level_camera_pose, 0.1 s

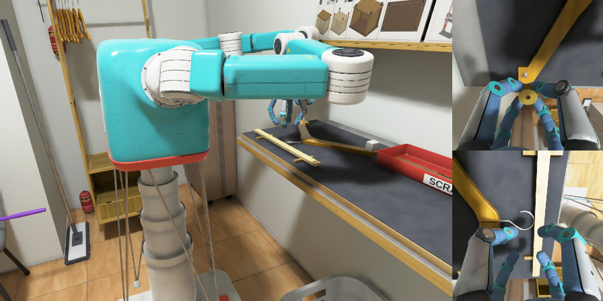R 166 273 905, -2 100 -1, -93 -1 37, 42, tips 0 -27 123, 27 0 123, 0 28 123, -27 0 123. L 259 261 1099, 0 100 -1, -35 -1 -94, 19, tips 0 17 122, 17 0 122, 0 -16 123, -16 0 123. Base. Camera 366, -2 37 93, 100 5 0
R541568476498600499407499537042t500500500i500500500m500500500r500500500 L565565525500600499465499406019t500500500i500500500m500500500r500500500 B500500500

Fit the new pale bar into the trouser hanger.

R534568482497600499407498537042t500499500r499500500 L565565525500600499465499406004t500484491i477504487m501522487r523504487
